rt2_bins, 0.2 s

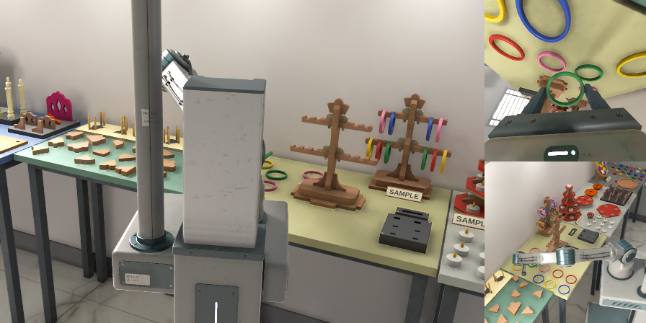R 620 -48 84, -23 -66 -71, 96 -5 -26, 76. Base. Camera -1018 -86 692, 93 6 -36, 8 -100 4

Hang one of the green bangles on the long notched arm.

0 119 119 136 98 133 125 88 128 128 128
